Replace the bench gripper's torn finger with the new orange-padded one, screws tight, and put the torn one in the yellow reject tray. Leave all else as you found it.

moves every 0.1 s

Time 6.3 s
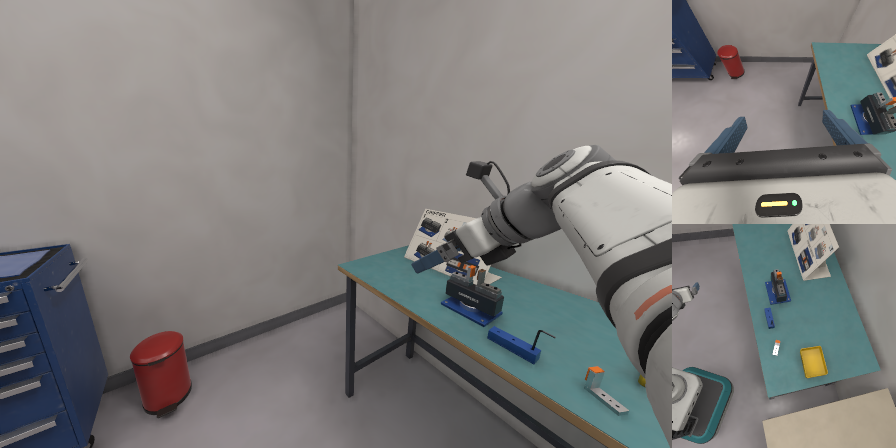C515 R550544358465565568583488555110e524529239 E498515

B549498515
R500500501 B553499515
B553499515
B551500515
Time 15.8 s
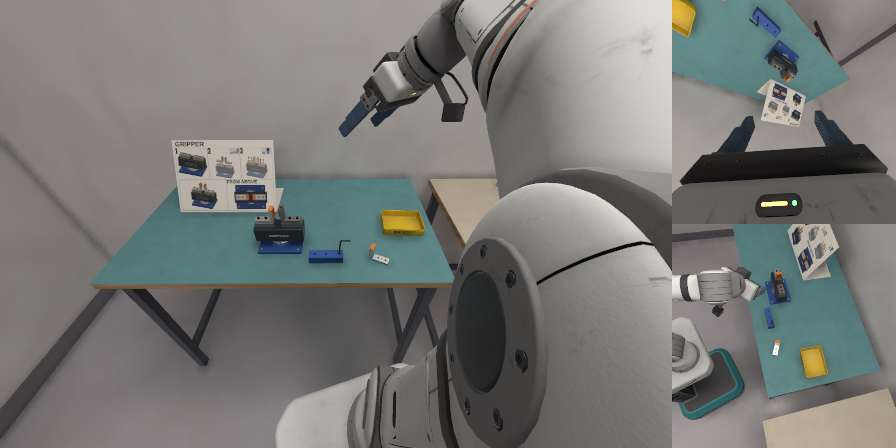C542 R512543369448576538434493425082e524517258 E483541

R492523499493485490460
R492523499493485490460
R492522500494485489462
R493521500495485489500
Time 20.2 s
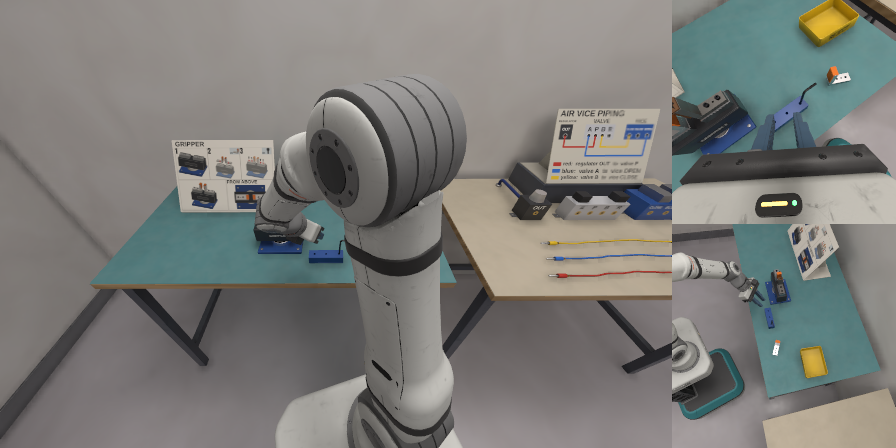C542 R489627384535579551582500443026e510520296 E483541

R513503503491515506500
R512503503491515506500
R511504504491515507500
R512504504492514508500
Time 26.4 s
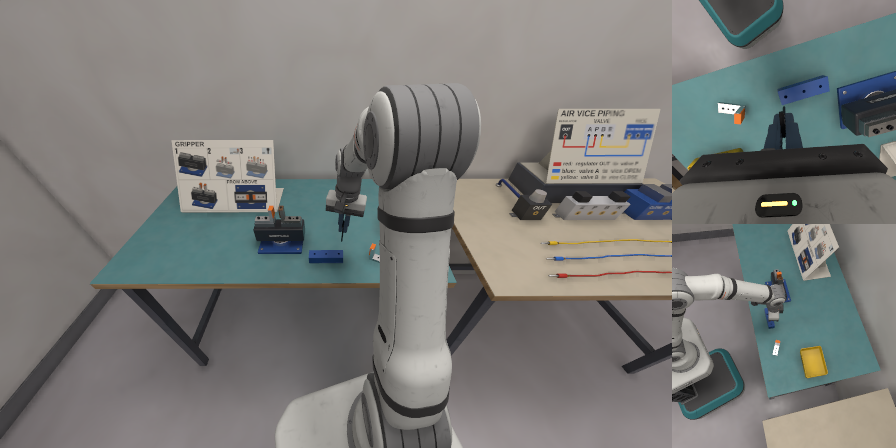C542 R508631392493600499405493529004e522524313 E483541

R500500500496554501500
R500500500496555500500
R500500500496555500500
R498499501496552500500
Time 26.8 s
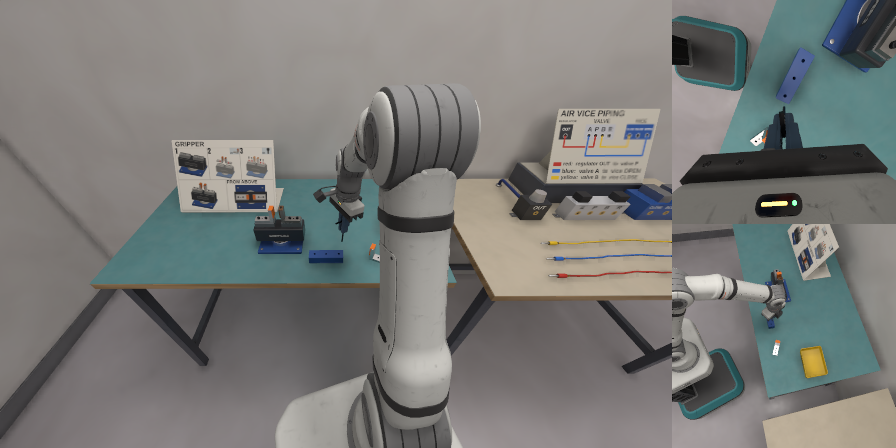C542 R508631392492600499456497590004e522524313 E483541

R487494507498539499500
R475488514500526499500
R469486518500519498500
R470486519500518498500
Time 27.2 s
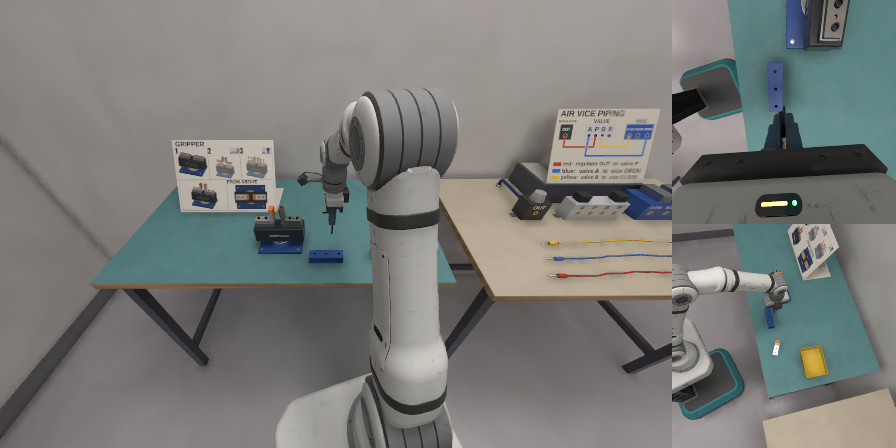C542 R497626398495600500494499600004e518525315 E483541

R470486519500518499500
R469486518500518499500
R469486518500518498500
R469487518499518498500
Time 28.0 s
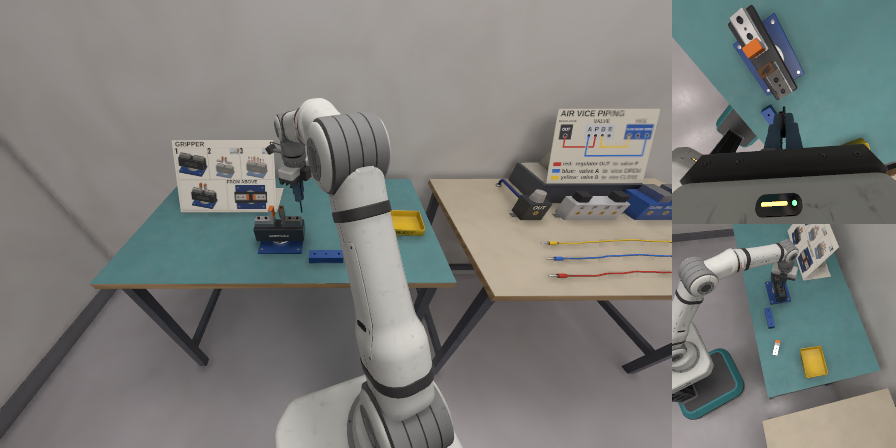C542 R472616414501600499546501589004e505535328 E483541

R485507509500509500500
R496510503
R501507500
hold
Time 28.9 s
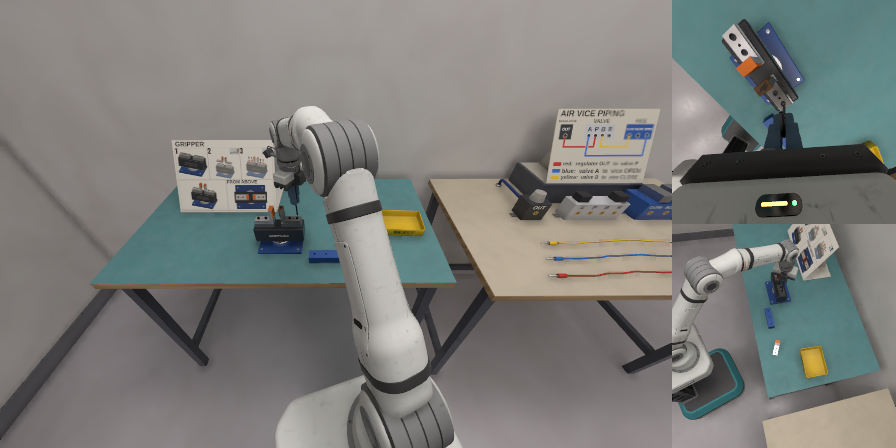C542 R468621415501600499550501586004e502539332 E483541

R499506500
R500505500
R500506500
R500505499
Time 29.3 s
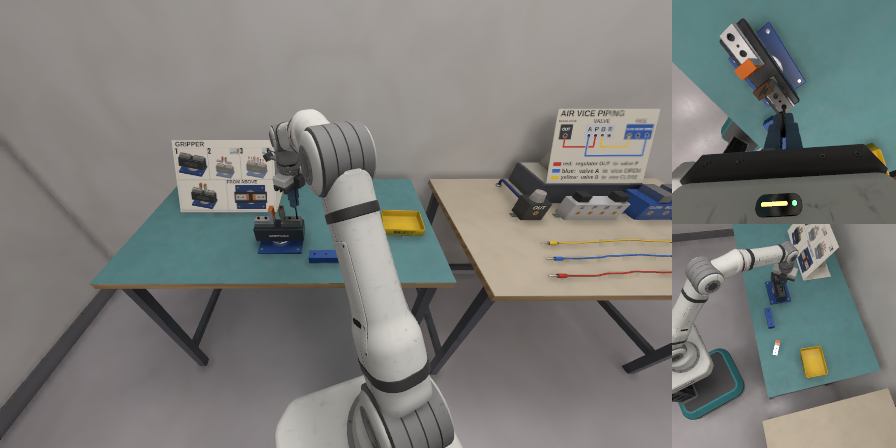C542 R468624415501600499550501586004e501540333 E483541

R500502500
hold
hold
R500501500500479500500
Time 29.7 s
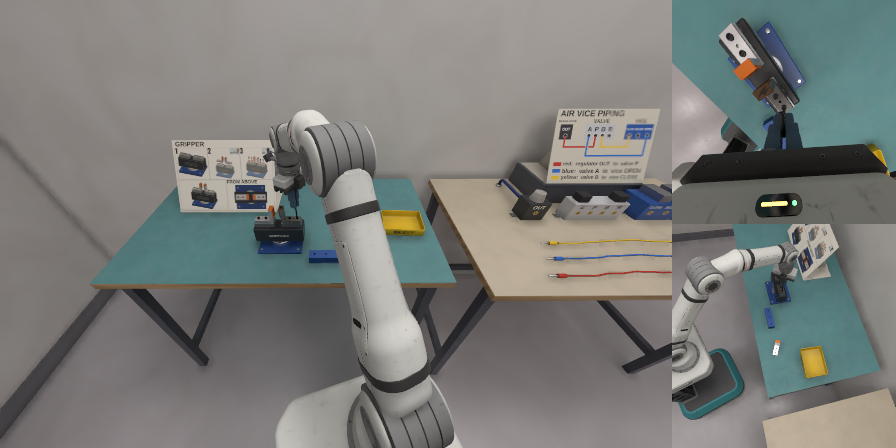C542 R468624415501600499550501586004e501540333 E483541

R500501499500457500500
R500501499500449500500
R500501499500448500500
R500501499500448500500
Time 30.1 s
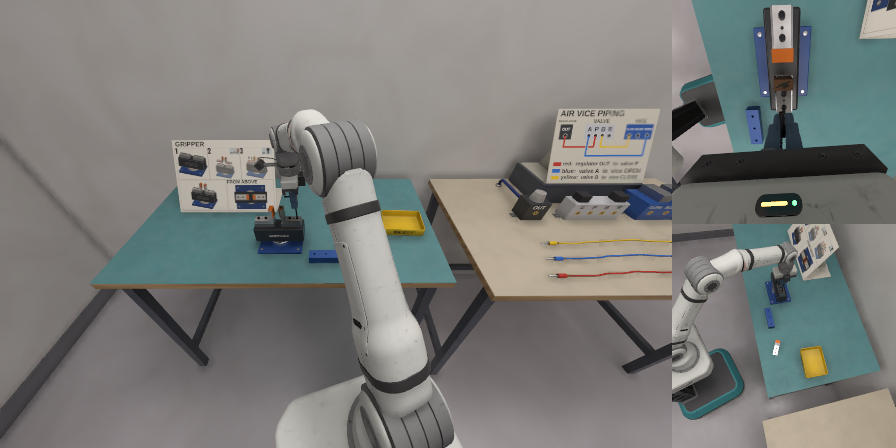C542 R468624415500600499484501599004e501539332 E483541

R500501499500448500500
R500501499500448500500
R501501499500448500500
R501501500500448500500
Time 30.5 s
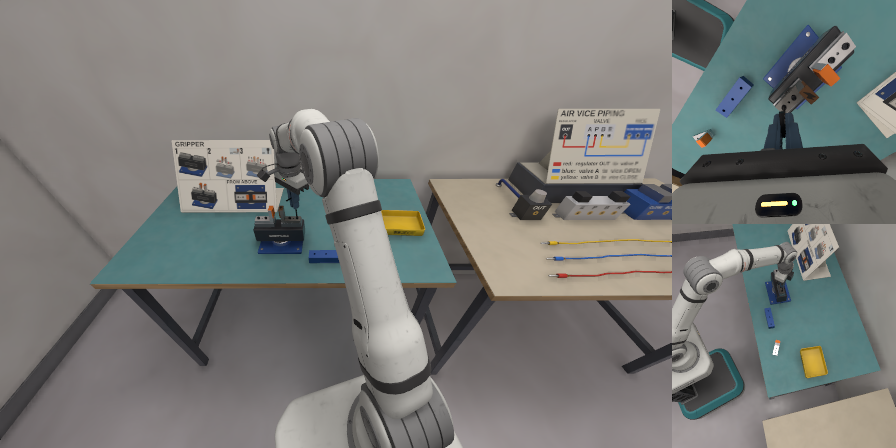C542 R468624414500600500420500559004e502538332 E483541

R501501500499448499500
R501501500500448499500
R501501500500448500500
R501501500500448500500
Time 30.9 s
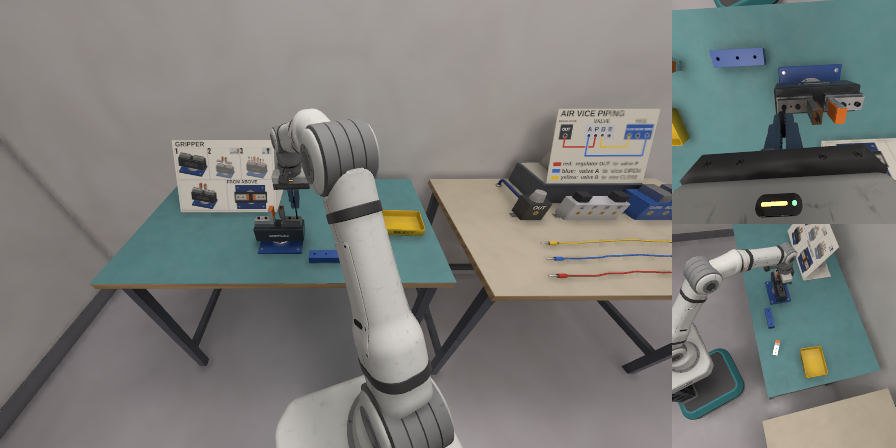C542 R469624414500600500401500486004e502538332 E483541

R501501500500448500500
R501501501500448500500
R501501501500448500500
R500501501500448499500
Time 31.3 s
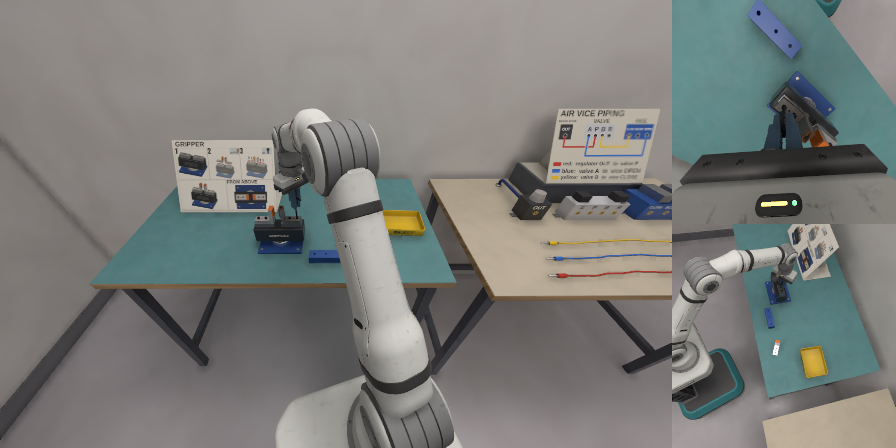C542 R469624415499600499439499421004e502538332 E483541

R500501501500448499500
R500501501500448500500
R500501501500448500500
R500501501500448500500
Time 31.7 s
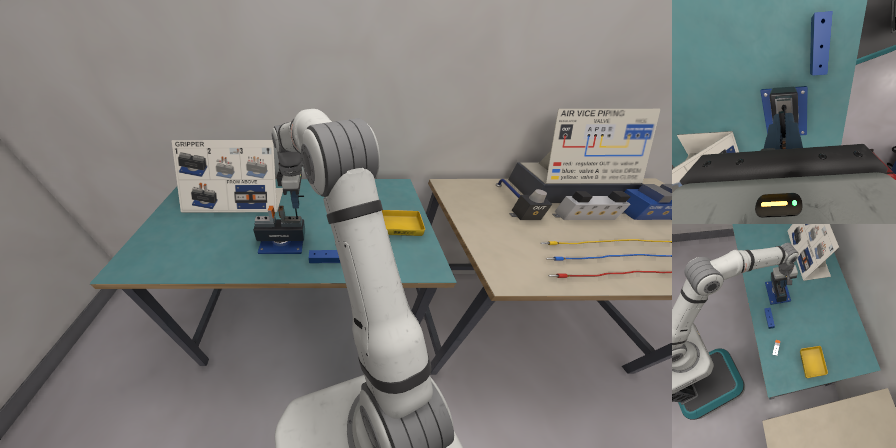C542 R469624415500600499511499401004e502539332 E483541

R500501501500448500500
R500501501500448500500
R499501501500448500500
R499501501500448500500
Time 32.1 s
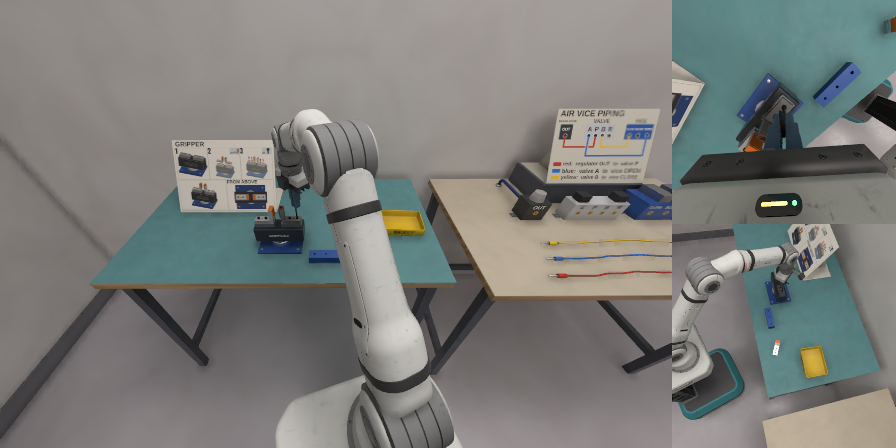C542 R469624415500600499577499437004e502539333 E483541

R499501501500448500500
R499501500500448500500
R499500500500452500500
R500497500500475500500
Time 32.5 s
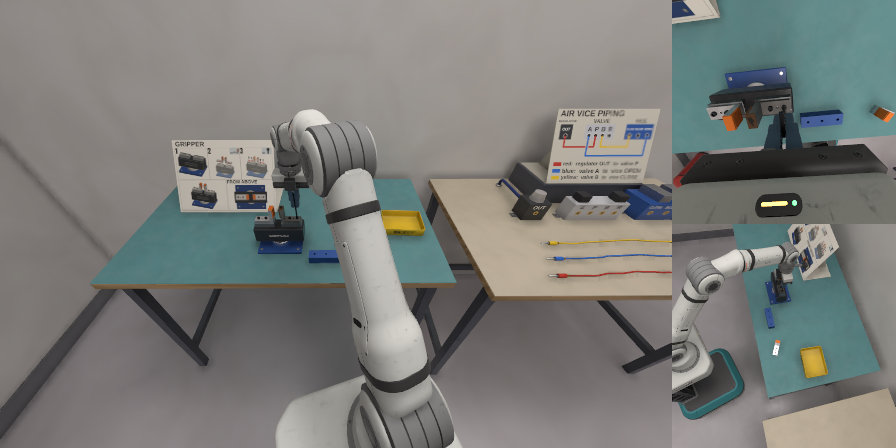C542 R468624415500600498600500507004e502540333 E483541

R500494500500502500500
R501493500500528501500
R501497500500545501500
R501500500500552500500
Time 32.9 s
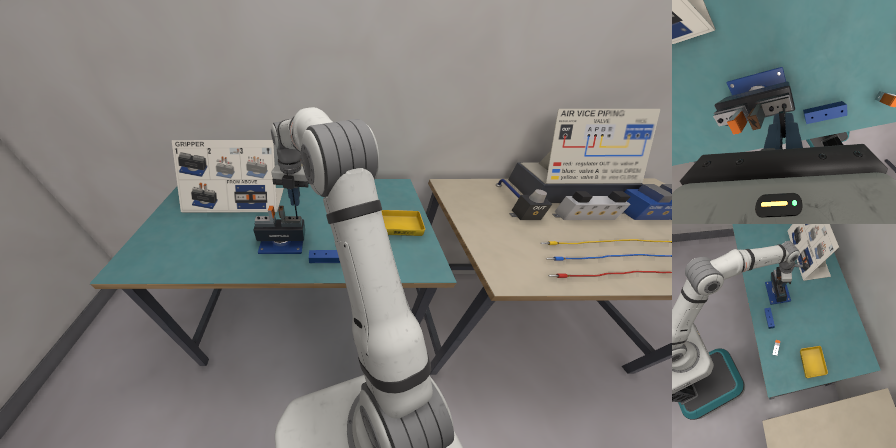C542 R469622416499600498597500475004e502539333 E483541

R501500499500553499500
R501499499500554500500
R501500499500554500500
R501500499500553500500
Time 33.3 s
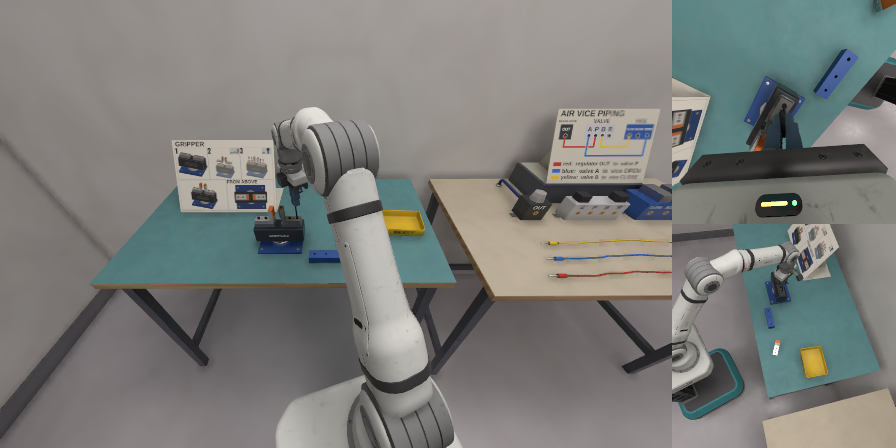C542 R469622415499600499549499413004e502539332 E483541

R500500499500553500500
R500499498500554500500
R500499499500554500500
R500500499500554500500
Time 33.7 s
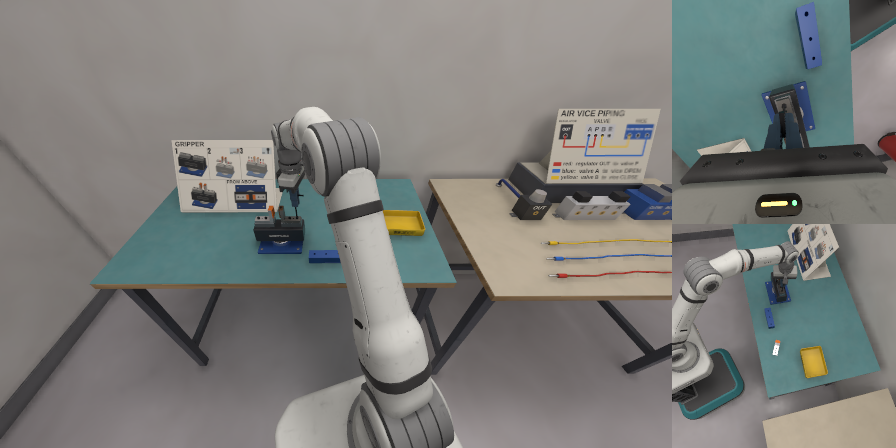C542 R469622415500600499471499404004e502538332 E483541

R499500499500553500500
R499500499500553500500
R499500499500554500500
R499500499500554500500
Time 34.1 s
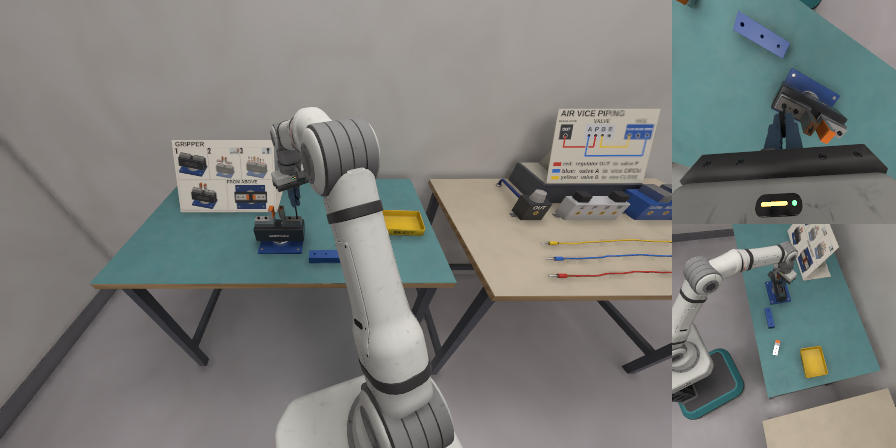C542 R469623414500600499411500455004e502538331 E483541

R499500499500553500500
R499500500500553500500
R499499500500554500500
R499499500500554500500
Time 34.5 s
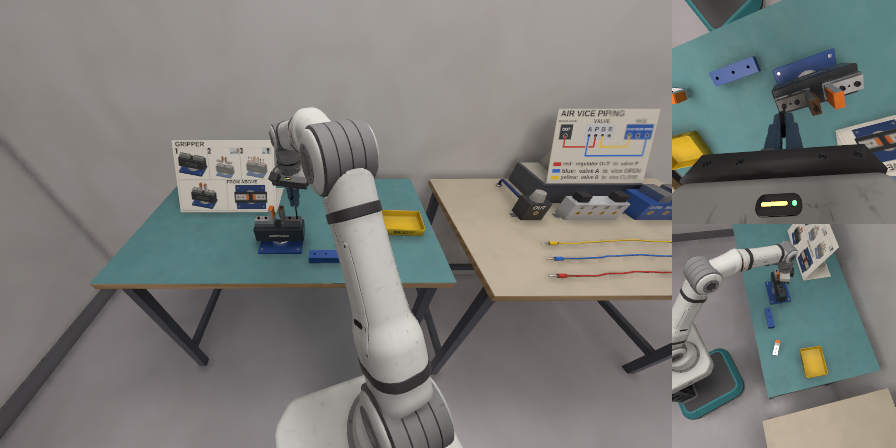C542 R468623414501600499406501533004e502538332 E483541

R499500500501554500500
R499500501501554500500
R500500501500553501500
R500500501500553501500
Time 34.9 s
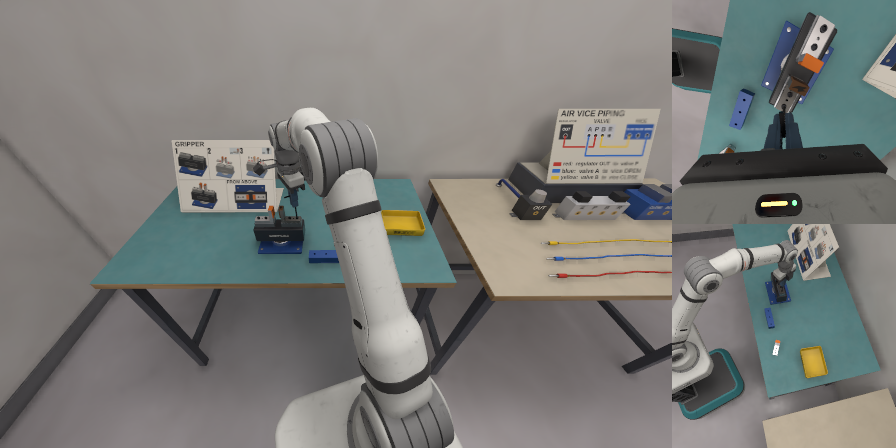C542 R468623415500600499458501591004e502539332 E483541

R500500501500554500500
R500499501500554500500
R500500501500550500500
R501503500500531500500
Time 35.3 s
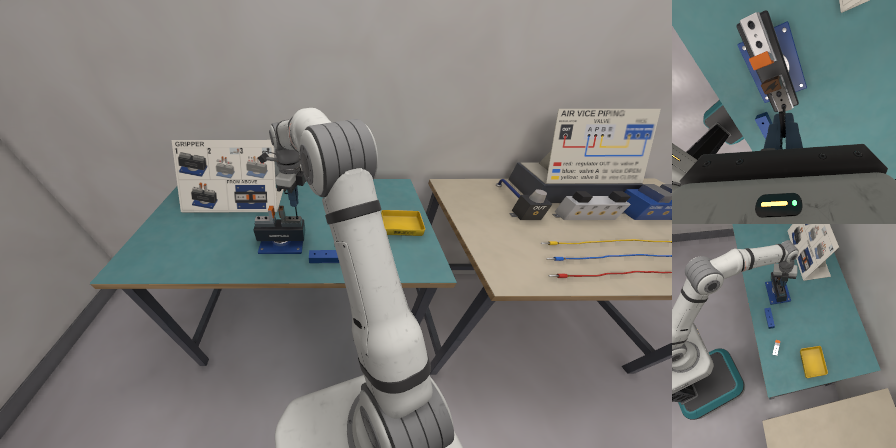C542 R468623415500600499535501594004e502539333 E483541

R500506500500511500500
R500505500
hold
hold
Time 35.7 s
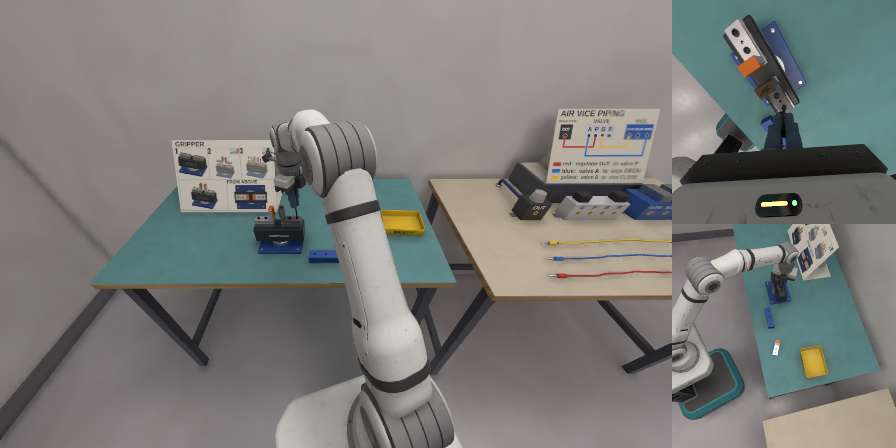C542 R468624415500600499544501590004e501540333 E483541

R500501500500477500500
R500501499500454500500
R500501499500446500500
R500501499500445500500
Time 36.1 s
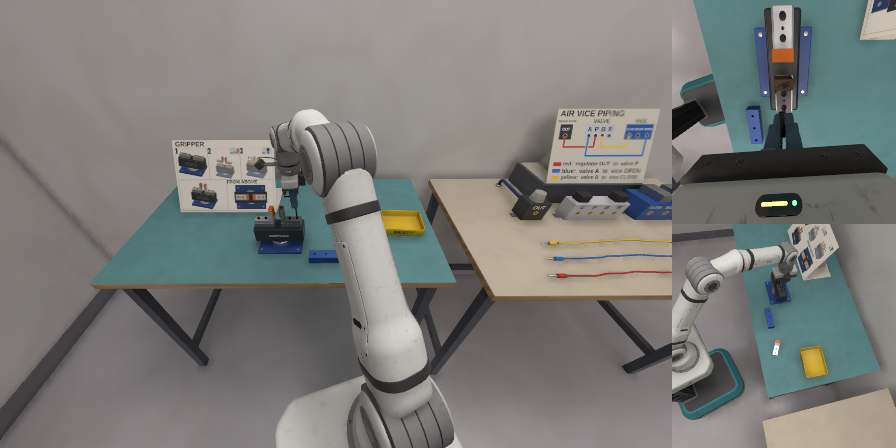C542 R468624415500600499483501598004e501539333 E483541

R500501499500444500500
R500501499500444500500
R501501499500444500500
R501501499500444500500
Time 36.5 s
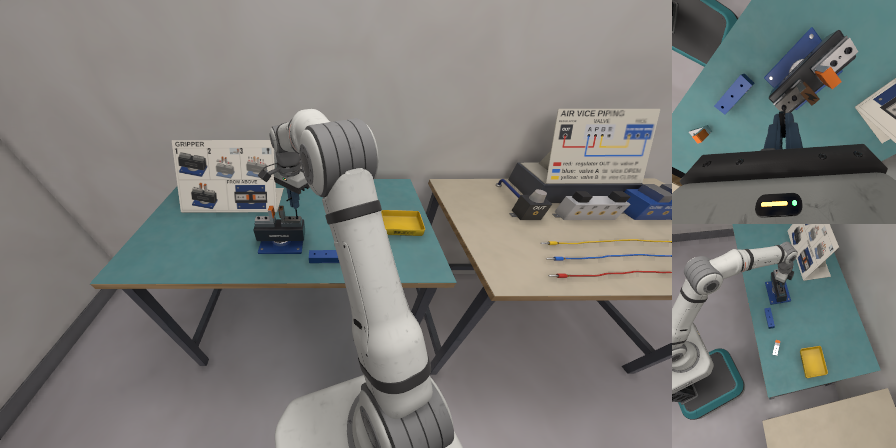C542 R468624415500600499416500554004e502539332 E483541

R501501499500445500500
R501501500500445500500
R501501500500444499500
R501501500500444499500
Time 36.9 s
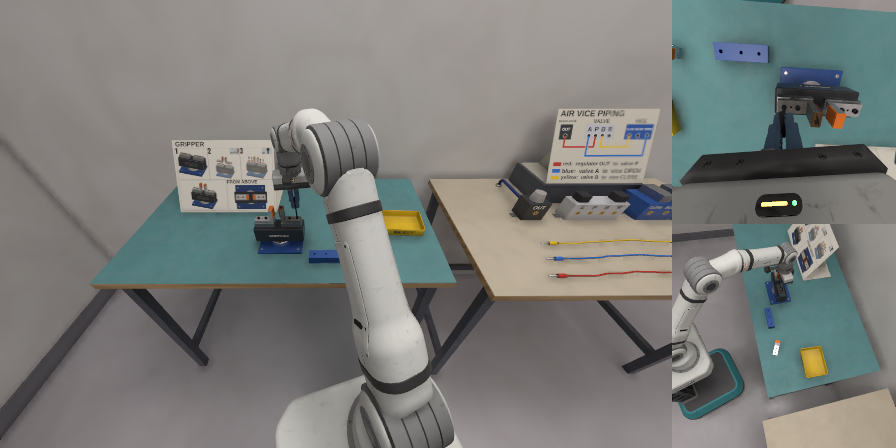C542 R469624414500600500403500475004e502538332 E483541

R501501500500444500500
R501501501500444500500
R501501501500445500500
R501501501500445500500
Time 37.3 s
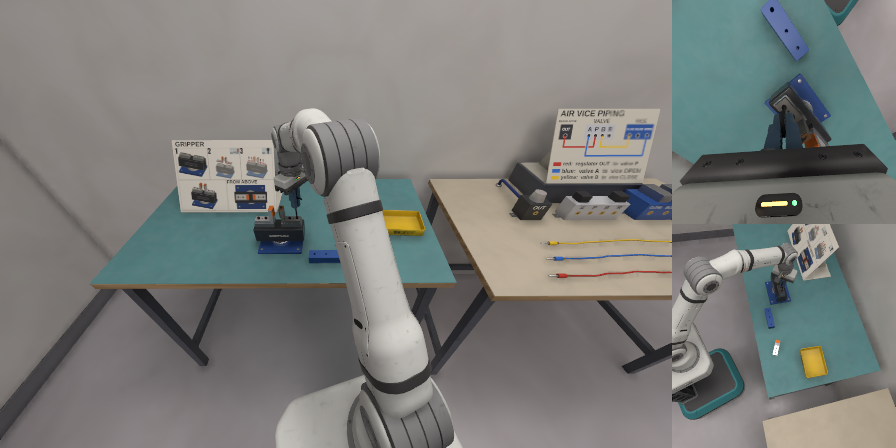C542 R469624415499600499452499412004e502538332 E483541

R500501501500445500500
R500501501500444500500
R500501501500444500500
R500501501500445500500
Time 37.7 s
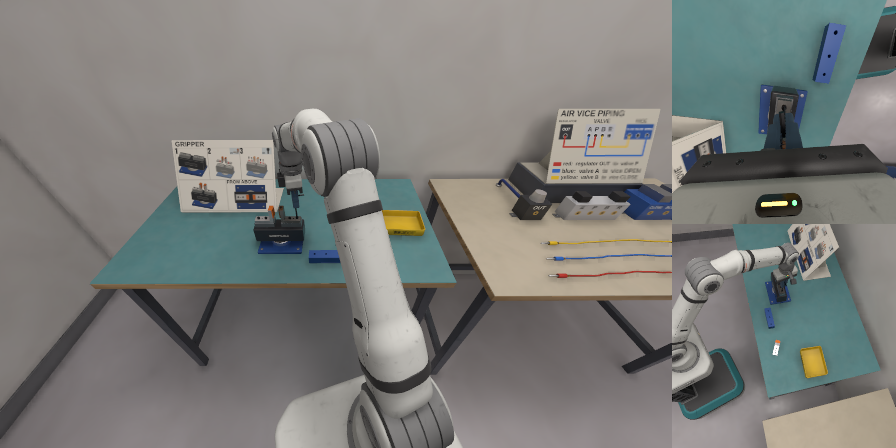C542 R469624415499600499532499405004e502539332 E483541

R500501501500445500500
R499501501500444500500
R499501501500444500500
R499501501500445500500
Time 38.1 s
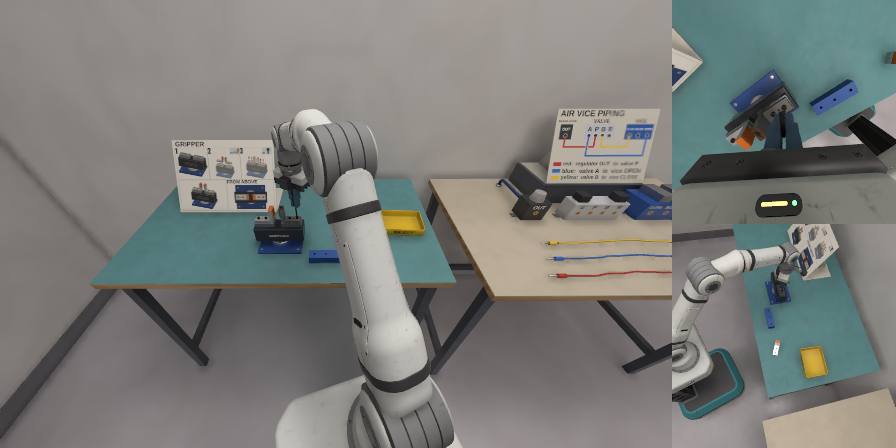C542 R469624416500600498591499459004e502540333 E483541

R499501500500445500500
R499500500501449500500
R500497500
R500494500500502500500
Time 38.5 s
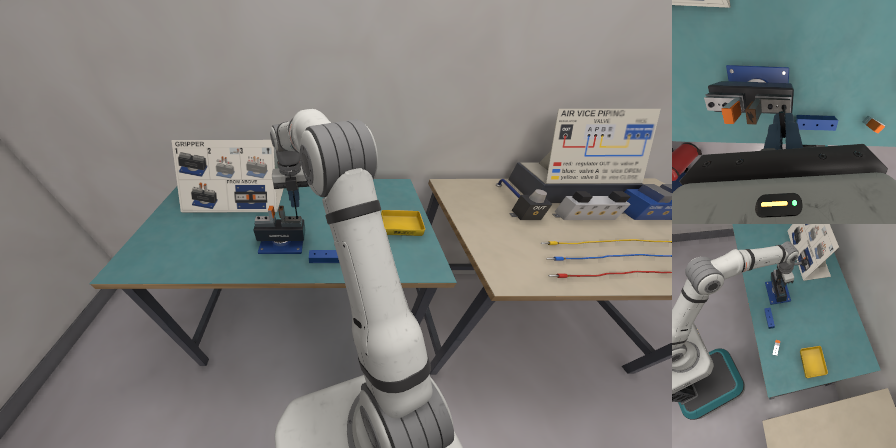C542 R469623415500600499599500511004e502539333 E483541

R501493500500528500500
R501497500500545500500
R501500500500552500500
R501500499500553500500
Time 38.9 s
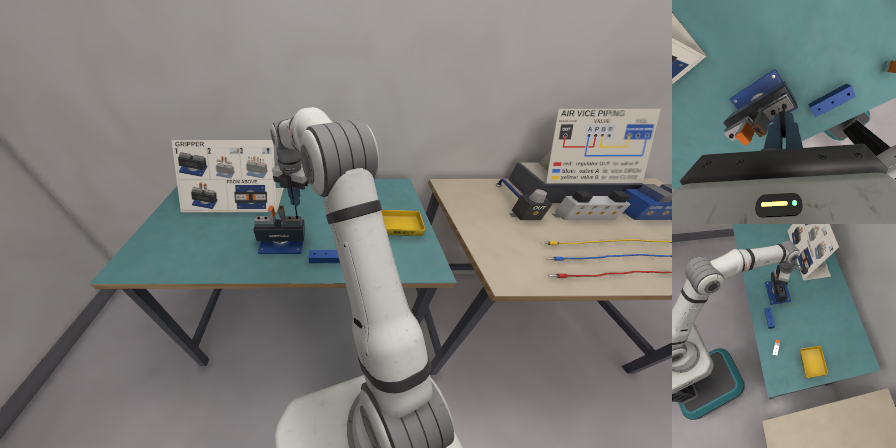C542 R469622415500600498585499447004e502539333 E483541

R501500499500554500500
R501500499500554500500
R501500499500553500500
R501499499500553500500
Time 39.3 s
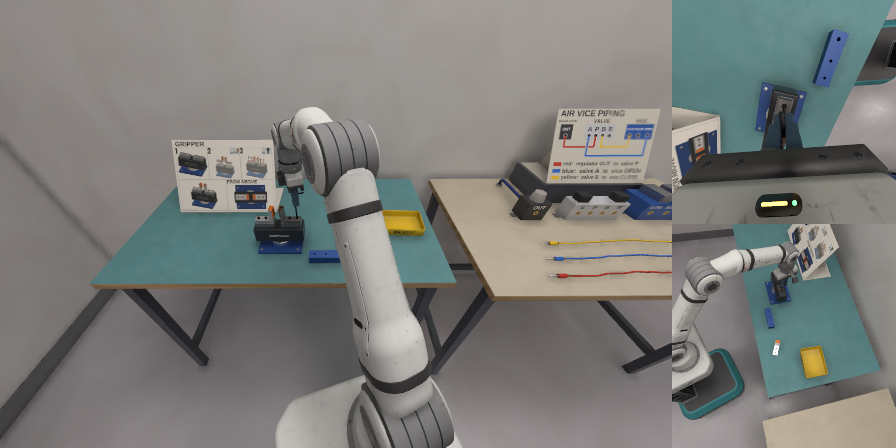C542 R469622415500600499521499402004e502539332 E483541

R500499498500554500500
R500500499500554500500
R499500499500553500500
R499500499500553500500
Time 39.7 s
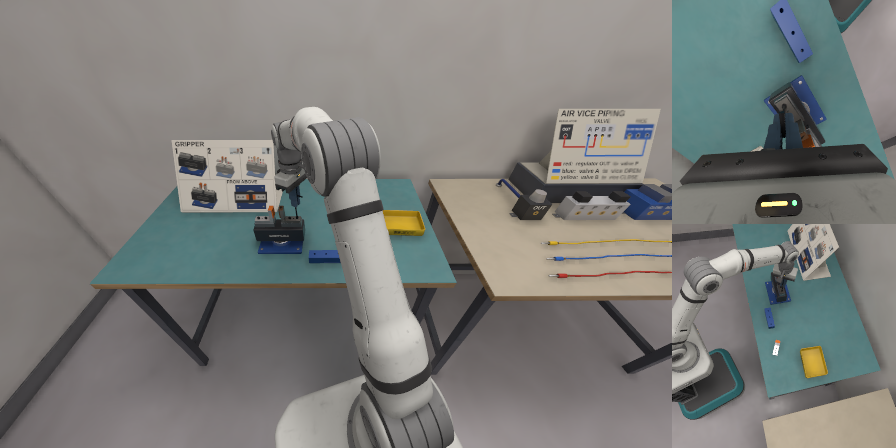C542 R469622415500600499444499417004e502538332 E483541

R499499499500554500500
R499499499500554500500
R499500499501554500500
R499500499501553500500
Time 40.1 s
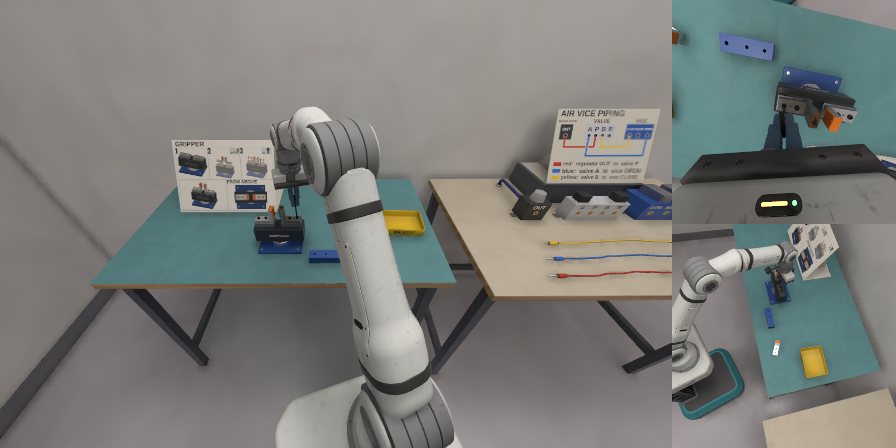C542 R469622414500600500401500483004e502538331 E483541

R499500500500553500500
R499500500500554500500
R499500500500554500500
R499499500500554501500
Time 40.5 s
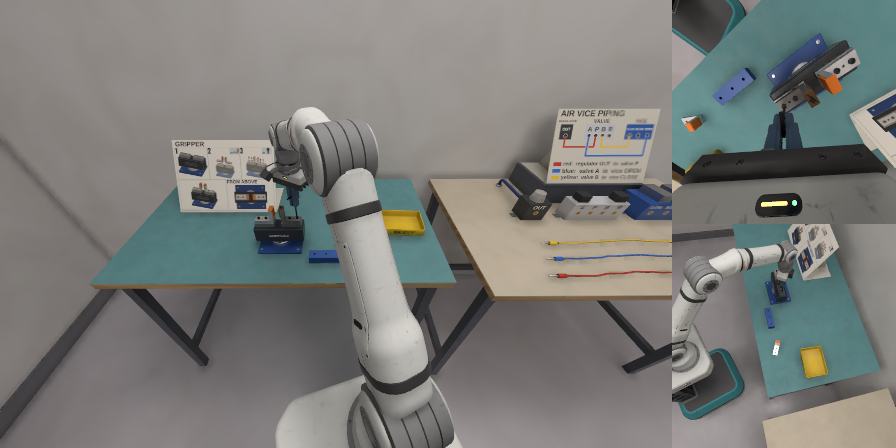C542 R468622414501600499420501559004e502538331 E483541

R499500501500553501500
R500500501500553500500
R500500501500554500500
R500500501500554500500
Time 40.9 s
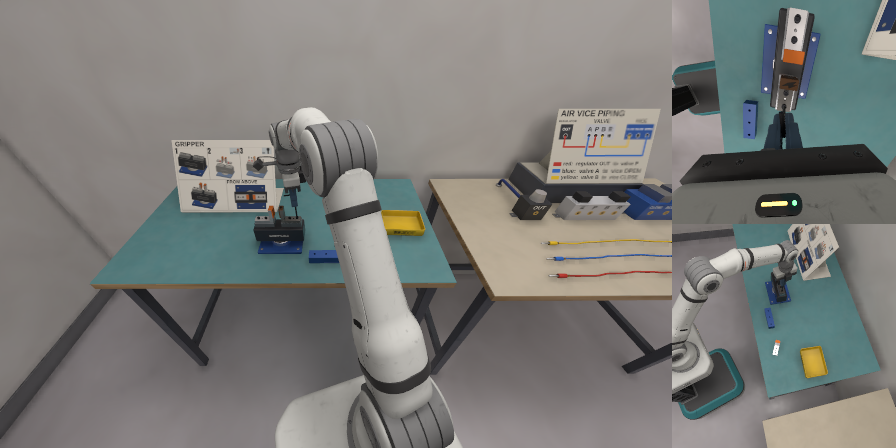C542 R468622415500600499487501599004e502539332 E483541

R500500501500554500500
R500501501500550500500
R500503500500531500500
R500505500500511500500
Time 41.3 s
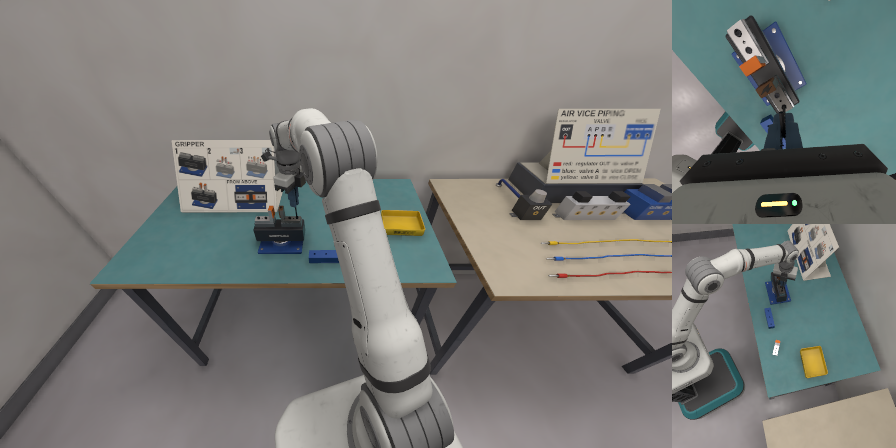C542 R468623415500600498544501590004e502539333 E483541

R500504500
hold
R500501500
hold
R500501500500496500500
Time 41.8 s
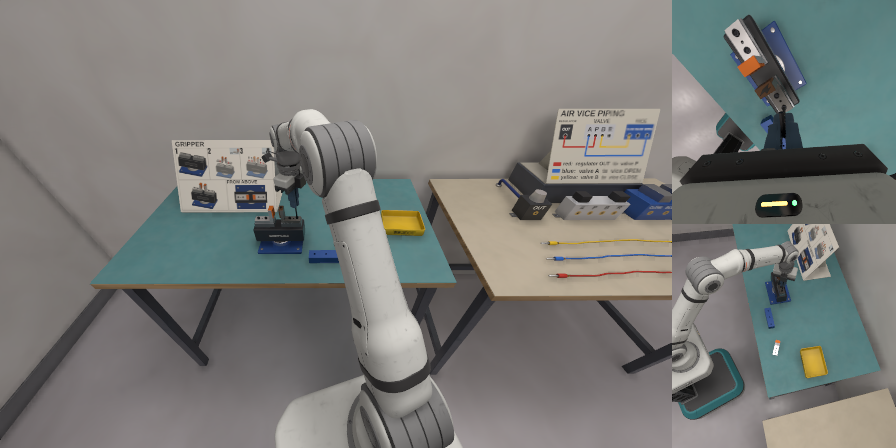C542 R468624415500600498543501590004e501540333 E483541

R500501500500477500500
R500501499500457500500
R500501499500447500500
R500501499500445500500
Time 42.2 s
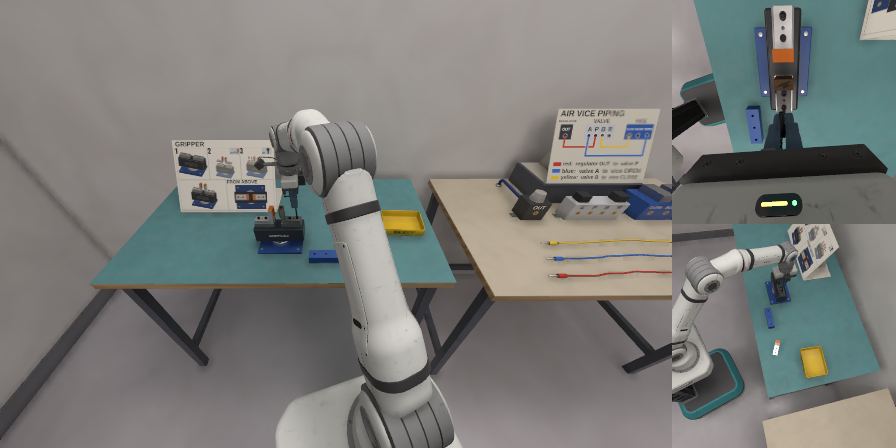C542 R468624415501600499482501598004e501539333 E483541

R500501499500444500500
R500501499500444500500
R501501499500444500500
R501501499500445500500
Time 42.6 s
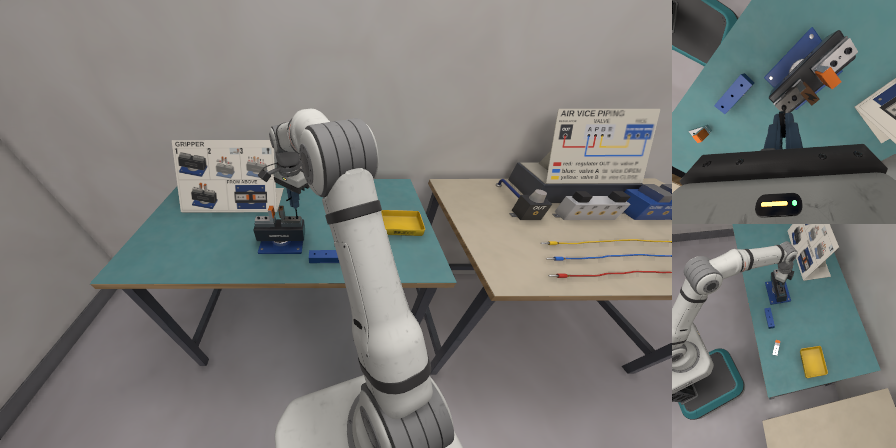C542 R468624414500600500416500554004e502539332 E483541

R501501500500445500500
R501501500500444500500
R501501500500444500500
R501501500500444500500
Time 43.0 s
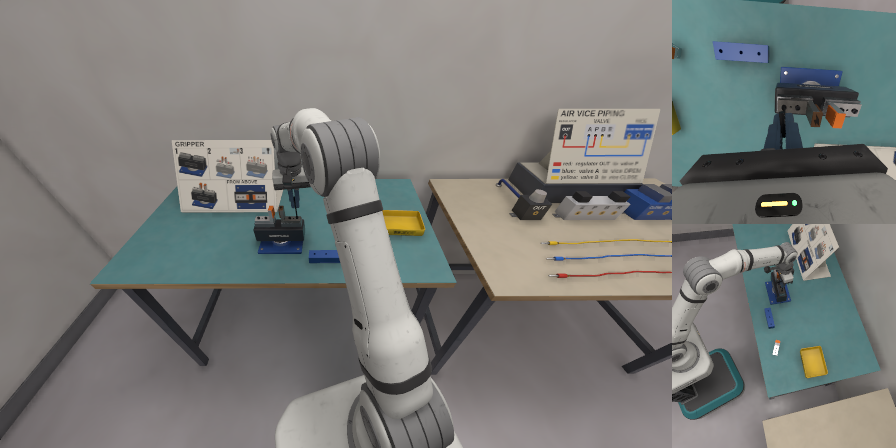C542 R469624414500600500403499475004e502538332 E483541

R501501500500445499500
R501501501500445499500
R501501501500444500500
R501501501500444500500
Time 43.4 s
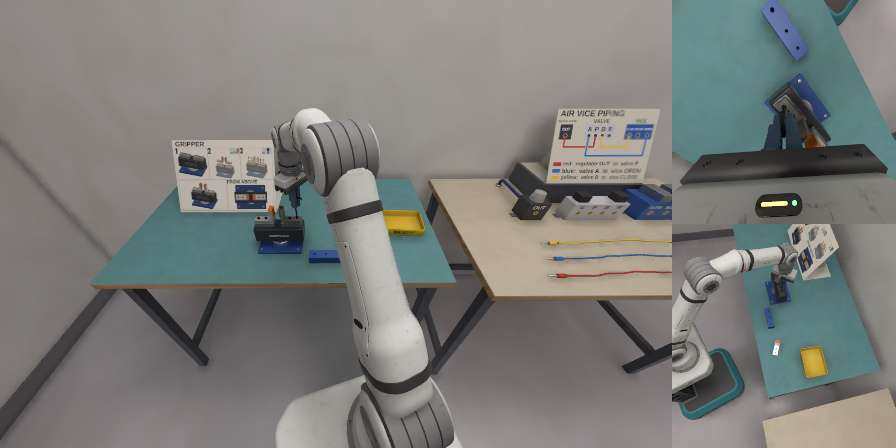C542 R469624415499600499452499412004e502538332 E483541

R500501501500445500500
R500501501500445500500
R500501501500444500500
R500501501500444500500
